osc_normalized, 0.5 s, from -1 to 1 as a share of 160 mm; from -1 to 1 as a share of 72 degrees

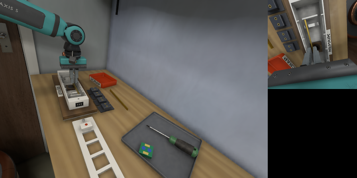R 577 196 87, 0 0 -100, -98 -20 0, 8. Camera 584 -435 389, 43 78 -45, 90 -39 19

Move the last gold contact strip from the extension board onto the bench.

[0.000, -0.002, -0.110, 0.000, 0.000, 0.000, 0.84]
